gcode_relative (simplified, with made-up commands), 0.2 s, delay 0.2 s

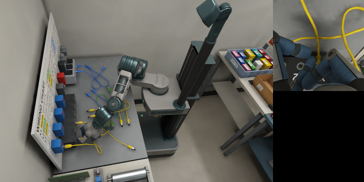R 552 347 882, 43 3 -90, 58 76 30, 33, tips 0 -31 128, -24 0 98, 0 21 155, -21 0 155. Base. Camera 414 835 1916, -15 -62 -77, -99 12 10

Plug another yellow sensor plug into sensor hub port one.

G91 G1 X3.0 Y0.6 Z0.2 A0.0 B0.0 C0.0 S18.4
